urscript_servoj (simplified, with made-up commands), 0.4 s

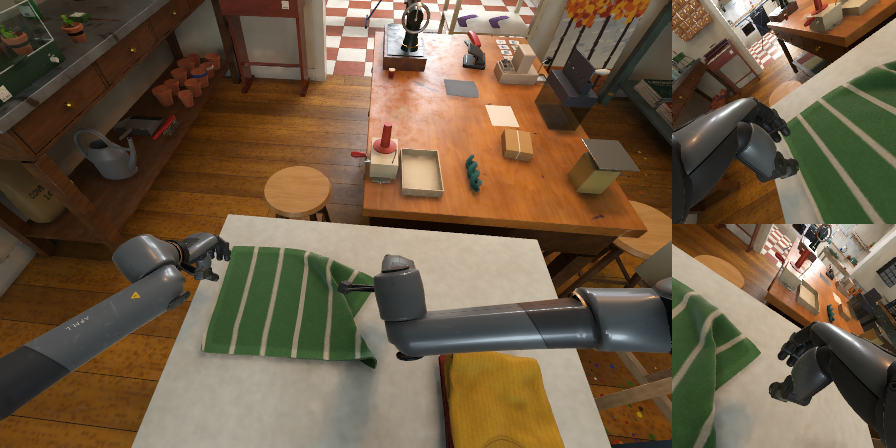R joints 42 53 -91 121 8 -82 113, 442 -115 853, -2 -1 -100, 96 -29 -1, 37, tips 17 20 124, 26 74 124, 6 74 124, -15 74 121. L joints 1 59 -35 110 27 -40 42, 508 281 841, -1 -10 -100, -99 14 -1, 38, tips 16 -19 123, 26 -74 125, 6 -74 124, -15 -74 121. Torso joints 745. Base. Head 0 52. Camera 126 0 1492, 62 0 -79, 0 -100 0
right: servoj([0.7386, 0.9324, -1.5809, 2.1185, 0.1346, -1.4248, 1.9691])
right: rq_move(156)
right: set_thumb([0.017, 0.020, 0.124])
right: set_index([0.026, 0.074, 0.124])
right: set_middle([0.006, 0.074, 0.124])
right: set_ring([-0.015, 0.074, 0.121])
left: servoj([0.0122, 1.0327, -0.6097, 1.9209, 0.4793, -0.6944, 0.7346])
left: rq_move(154)
left: set_thumb([0.016, -0.019, 0.123])
left: set_index([0.026, -0.074, 0.125])
left: set_middle([0.006, -0.074, 0.124])
left: set_ring([-0.015, -0.074, 0.121])
set_torso([0.745])
set_base([0.000, 0.000, 0.0000])
set_head([-0.0010, 0.9061])

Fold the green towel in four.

right: servoj([0.7504, 0.7690, -1.5337, 1.9160, 0.2062, -1.4603, 2.0145])
right: set_middle([0.006, 0.073, 0.125])
left: servoj([0.1822, 0.9294, -0.6887, 1.7423, 0.4597, -0.7361, 0.7138])
left: set_middle([0.006, -0.075, 0.124])
set_base([0.000, 0.000, -0.0001])
set_head([0.0011, 0.9059])
